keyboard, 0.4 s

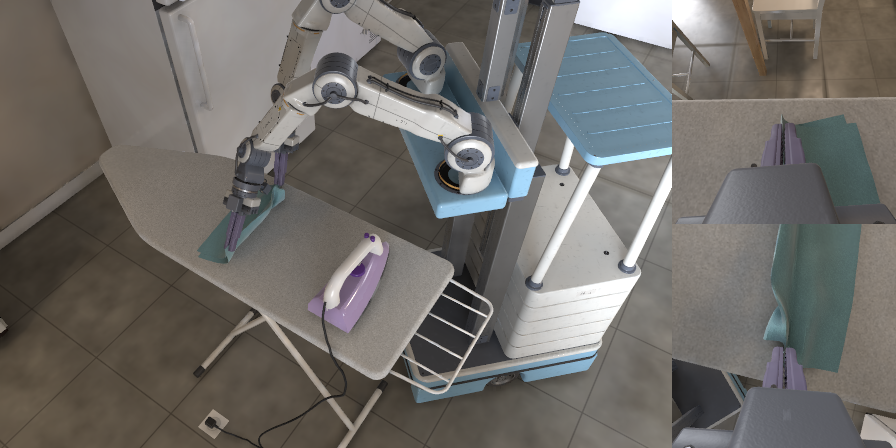R -190 1101 1143, -15 93 -32, -91 0 42, 2. L -296 1094 904, -31 78 -54, -87 0 49, 2. Camera 2035, -2 75 66, 100 3 0

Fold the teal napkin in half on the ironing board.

R> d10 f19 s4 x2 L> d12 f21 s7 x1
